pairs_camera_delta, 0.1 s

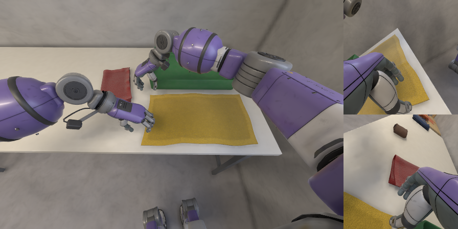R -111 -125 566, 4 57 82, -100 -5 8, 47, tips 15 16 125, 21 78 125, 4 78 125, -12 79 122. L -118 53 445, 3 56 83, -100 5 1, 46, tips 15 -16 124, 21 -77 125, 4 -77 125, -12 -78 122. Base. Head -12 56. Camera 486, 0 -56 -83

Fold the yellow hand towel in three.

R: grip=-1 index index_x=+0 index_y=+0 index_z=+0 middle middle_x=+0 middle_y=+0 middle_z=+0 ring ring_x=+0 ring_y=+0 ring_z=+0 | L: grip=+1 thumb thumb_x=+0 thumb_y=+0 thumb_z=+0 index index_x=+0 index_y=+0 index_z=+0 middle middle_x=+0 middle_y=+0 middle_z=+0 ring ring_x=+0 ring_y=+0 ring_z=+0 | head pan=+0.3 tilt=+0.1
